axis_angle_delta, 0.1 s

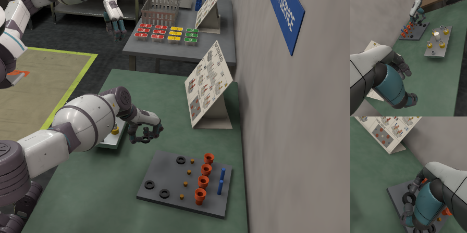R 715 22 137, 1 0 -100, 86 51 1, 16, tips 24 32 133, 26 83 135, 8 55 80. L 452 578 303, 0 0 -100, -71 71 0, 50, tips 21 -23 153, 30 -93 155, 6 -94 154. Base. Camera 888 -952 981, -6 81 -59, 99 12 6

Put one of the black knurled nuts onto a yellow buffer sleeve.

right position: -3.0 2.2 2.4; rotation: -0.01 0.05 1.00 10.0; gripper: 0.1; thumb: 0.0 0.5 -0.1; index: 0.1 -0.7 -0.2; middle: 0.0 -0.1 0.0
left position: 0.0 0.0 0.0; gripper: 4.9; thumb: 0.0 0.0 0.0; index: 0.0 0.0 0.0; middle: 0.0 0.0 0.0
base: 0.0 0.0 0.0
